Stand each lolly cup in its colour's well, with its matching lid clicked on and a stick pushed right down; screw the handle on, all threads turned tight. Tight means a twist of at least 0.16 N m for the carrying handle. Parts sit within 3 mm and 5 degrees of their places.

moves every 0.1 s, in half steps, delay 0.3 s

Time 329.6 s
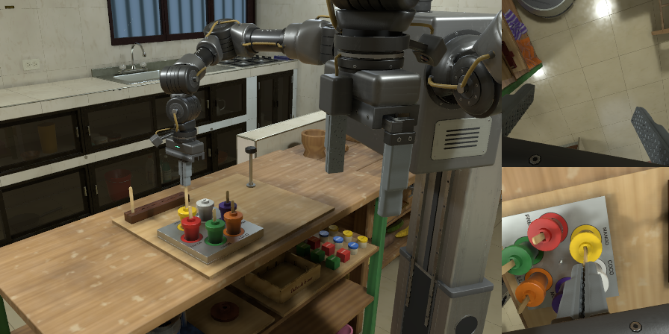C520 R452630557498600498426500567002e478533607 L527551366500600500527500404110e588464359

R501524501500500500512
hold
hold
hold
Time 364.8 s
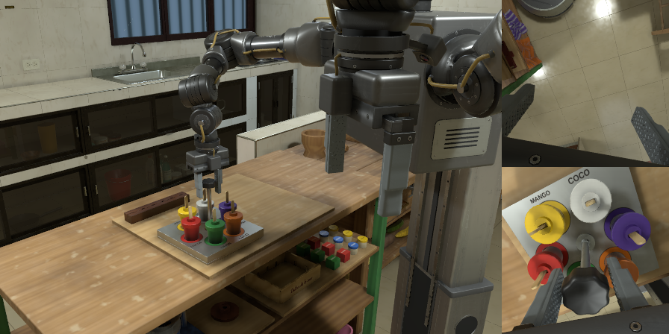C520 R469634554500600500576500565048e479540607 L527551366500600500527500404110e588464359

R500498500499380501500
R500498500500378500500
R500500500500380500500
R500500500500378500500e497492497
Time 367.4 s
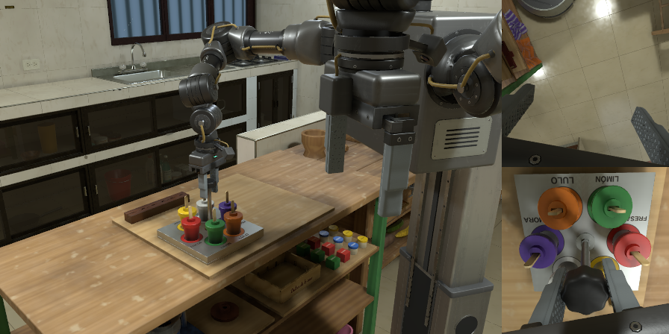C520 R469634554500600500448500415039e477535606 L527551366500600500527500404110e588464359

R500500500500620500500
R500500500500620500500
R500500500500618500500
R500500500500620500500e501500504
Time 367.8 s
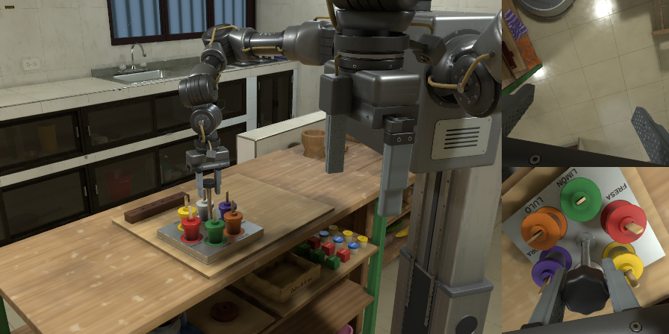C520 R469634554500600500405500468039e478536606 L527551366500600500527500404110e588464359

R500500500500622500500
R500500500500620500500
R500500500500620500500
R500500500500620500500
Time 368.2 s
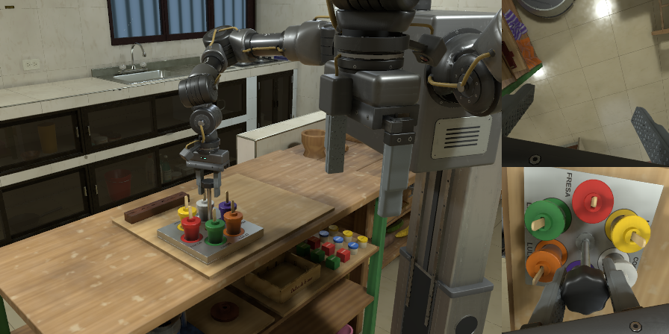C520 R469634554500600500412500547039e478537607 L527551366500600500527500404110e588464359

R500500500500620500500e501504501
R500500500500618500500
R500500500500618500500
R500500500500620500500e501504501
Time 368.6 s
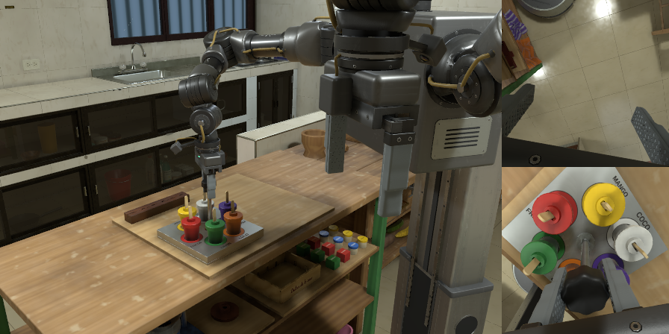C520 R469634554500600500476500597039e479539607 L527551366500600500527500404110e588464359

R500500500500622500500
R500500500500620500500
R500500500500620500500
R500500500500620500500e500500500
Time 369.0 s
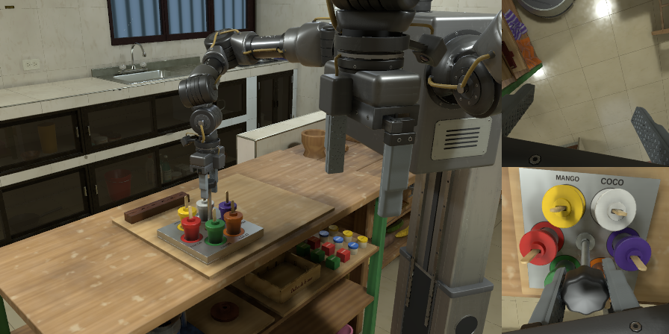C520 R469634553500600500554500584039e479540608 L527551366500600500527500404110e588464359

R500500500500622500500
R500500500500620500500
R500500500500620500500
R500500500500620500500
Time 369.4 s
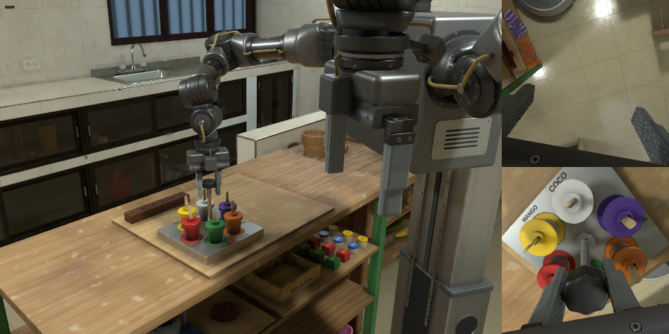C520 R469634553500600500598500518039e479541608 L527551366500600500527500404110e588464359

R500500500500620500500e499498499
R500500500500620500500
R500500500500620500500
R500500500500612500500
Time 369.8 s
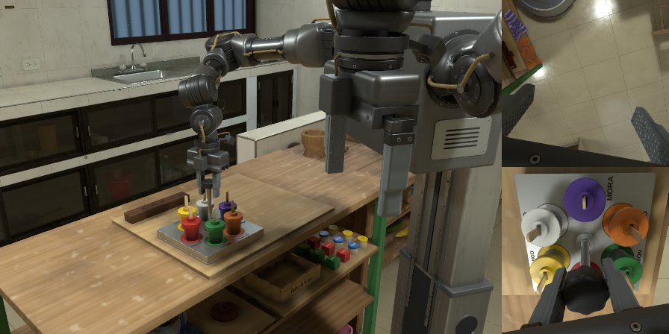C520 R469634553500600500580500440039e480542608 L527551366500600500527500404110e588464359

R500500500500572500500
R500500500500532500500
hold
hold
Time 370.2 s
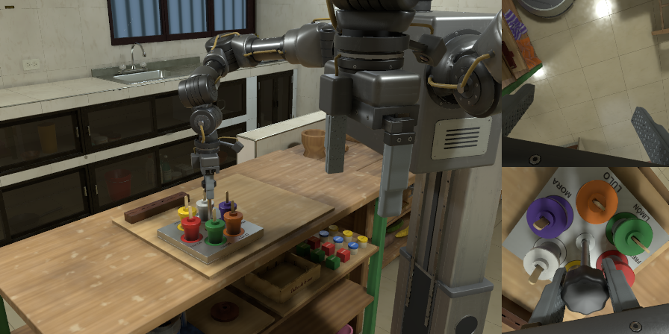C520 R469634554500600500512500401039e480542608 L527551366500600500527500404110e588464359

R500500500500500500510
hold
hold
hold
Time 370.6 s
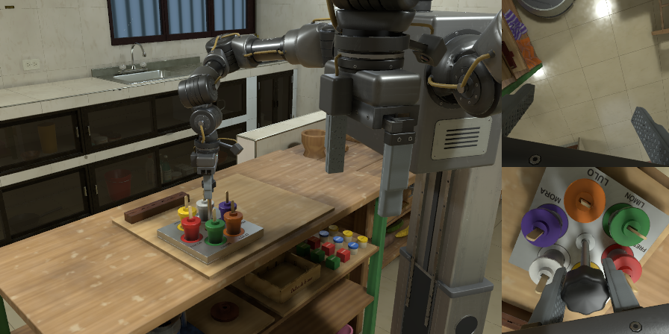C520 R469634554500600500498500400039e480543608 L527551366500600500527500404110e588464359

R500500500500492500500
R500498500500454500500
R500498500500410500500e497492497
R500500500500384500500
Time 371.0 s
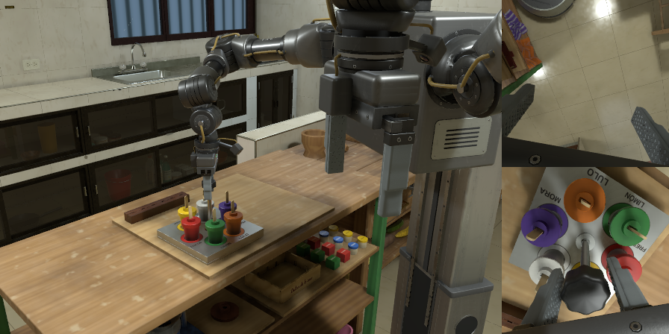C520 R469634554500600500498500400049e480543608 L527551366500600500527500404110e588464359

R500500500500380500500
R501500501500378500500
R501500501500378500500e499494499
R500500500500378500500
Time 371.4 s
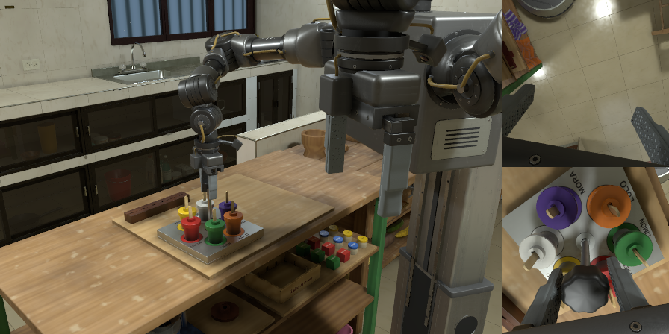C520 R469634553500600500555500416049e480542608 L527551366500600500527500404110e588464359

R500500500500380500500
R500500500500380500500e499494499
R500500500500380500500
R500498500500378500500
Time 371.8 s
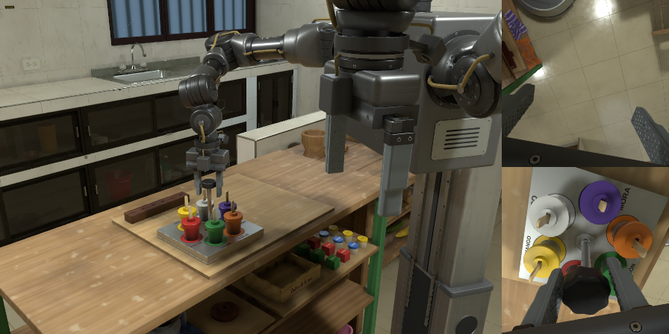C520 R469634554500600500597500475049e480541608 L527551366500600500527500404110e588464359

R500500500500378500500e497492497
R500500500500378500500
R500500500500378500500
R501500499499378501500
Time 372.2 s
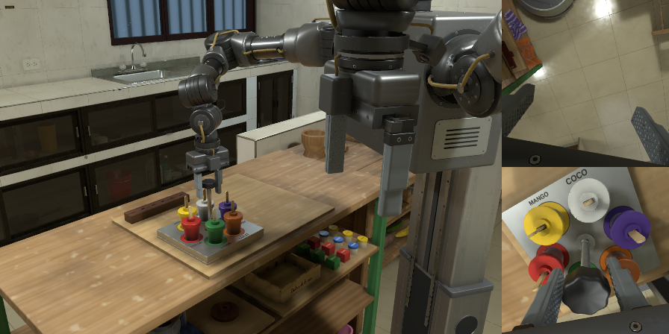C520 R469634554500600500578500562049e479540608 L527551366500600500527500404110e588464359

R500500500499378501500e499490499
R500500500500378500500
R500498500500378500500
R500500500500380500500
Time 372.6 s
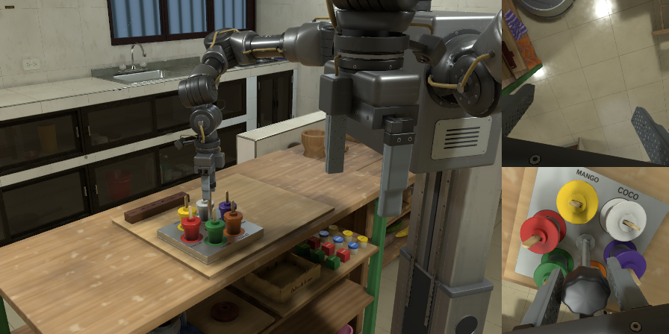C520 R469634553500600500506500600049e479539607 L527551366500600500527500404110e588464359

R500500500500380500500
R500500500500378500500
R501500501500384500500e496488496
R501500501500414500500
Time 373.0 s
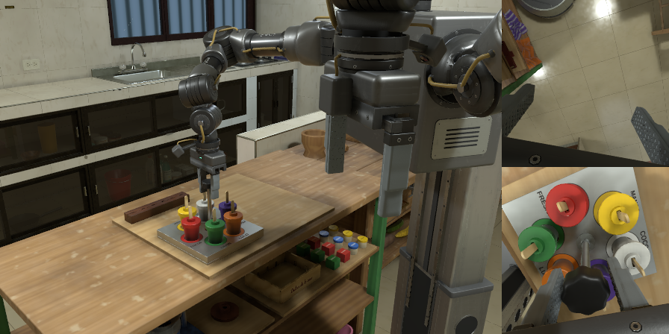C520 R469634553500600500430500572049e478538607 L527551366500600500527500404110e588464359

R500498500500448500482
R500498500500474500500
R500500500500486500500
hold
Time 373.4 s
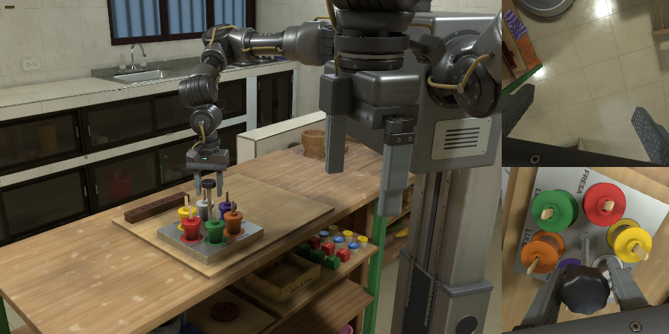C520 R469634554500600500401500515049e478536606 L527551366500600500527500404110e588464359

R500500500500498500500
hold
hold
hold
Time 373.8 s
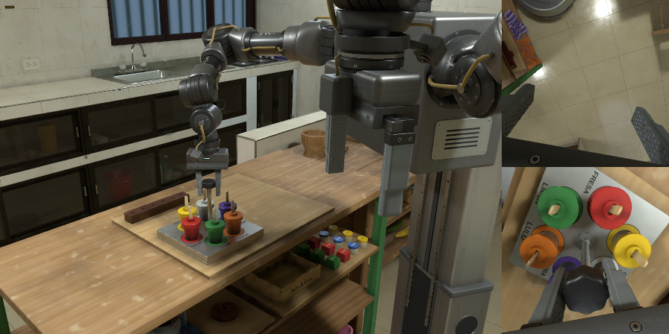C520 R469634553500600500400500502039e478536606 L527551366500600500527500404110e588464359

hold
R500500500500542500500
R500502500500586500500
R500502500500610500500
R500502500500612500500
R500502500500614500500e503504506
R500502500500612500500
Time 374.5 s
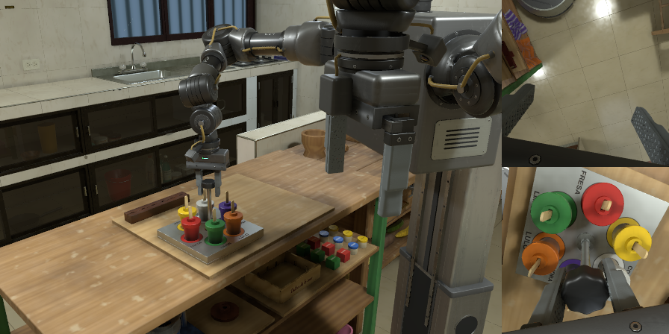C520 R469634553500600500404500528039e478537606 L527551366500600500527500404110e588464359

R500502500500612500500
R500502500500612500500
R500502500500612500500e500502500
R500502500500612500500
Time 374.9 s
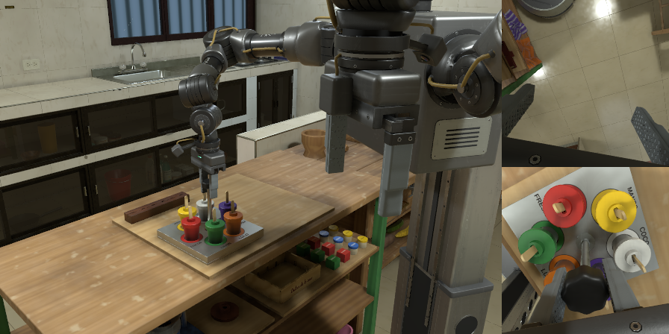C520 R469634553500600500451500587039e478538607 L527551366500600500527500404110e588464359

R500502500500610500500
R500502500500612500500
R500502500500612500500
R500502500500612500500e500500500
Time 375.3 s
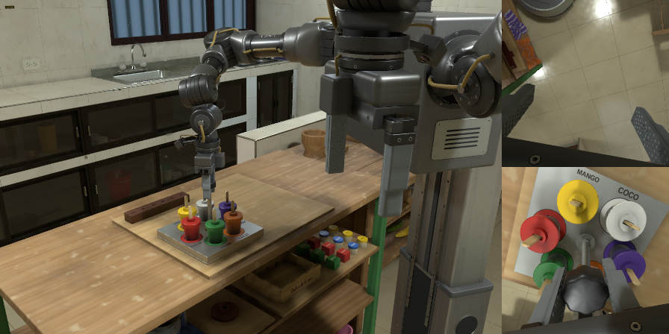C520 R469634553500600500516500599039e479539607 L527551366500600500527500404110e588464359

R500502500500614500500
R500502500500608500500
R500500500500586500500
R500500500500562500500
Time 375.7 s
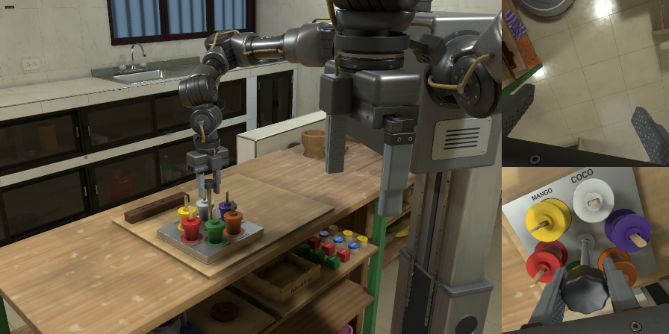C520 R469634554500600500585500553039e479540608 L527551366500600500527500404110e588464359

R500500500500546500500
R500502500500544500500
R500500500500544500500
R500500500500542500500
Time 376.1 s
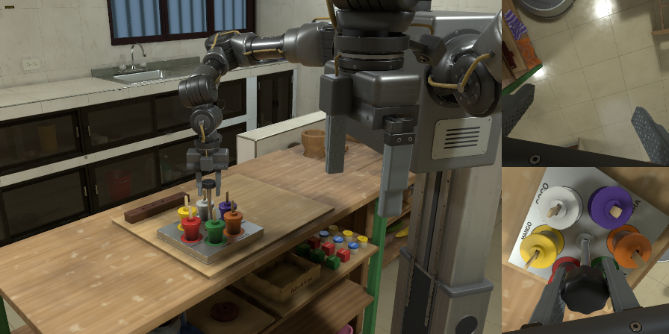C520 R469634554500600500600500499039e480541608 L527551366500600500527500404110e588464359

R500500500500534500500
R500500500500524500500
R500500500500518500500
R500500500500496500500
